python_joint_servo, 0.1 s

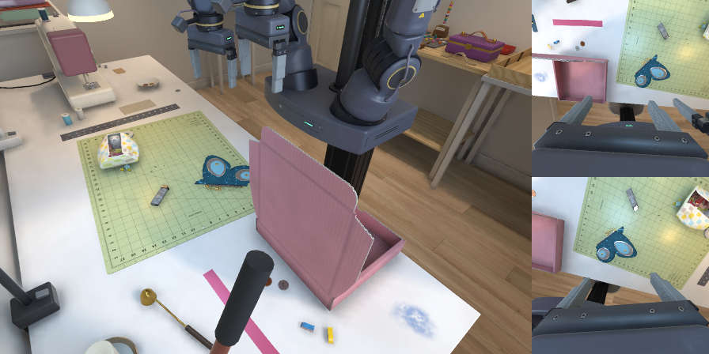R joints -20 26 8 102 -24 65 19, 412 -78 311, -1 0 -100, 36 -93 0, 107. L joints -21 16 3 98 -20 75 31, 410 124 379, 0 0 -100, 0 -100 0, 100. Torso joints 565. Base. Camera 768 610 621, -47 -60 -65, -80 60 2
right.servo_j([-0.345, 0.446, 0.147, 1.781, -0.411, 1.132, 0.334])
right.gripper.move(0.107)
left.servo_j([-0.370, 0.288, 0.060, 1.707, -0.349, 1.312, 0.546])
left.gripper.move(0.100)
torso.move(0.565)
base.move(0.000, 0.000, 0.000)

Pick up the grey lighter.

right.servo_j([-0.282, 0.557, 0.174, 1.726, -0.466, 1.072, 0.086])
right.gripper.move(0.103)
